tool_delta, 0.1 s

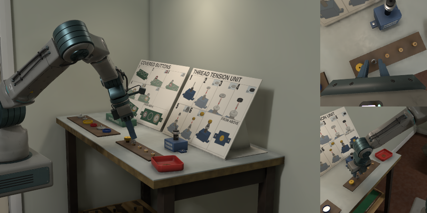R -99 420 1645, 32 95 7, 19 1 -98, 27. Camera 469, 0 19 98, 100 0 0

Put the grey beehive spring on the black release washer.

R499501514
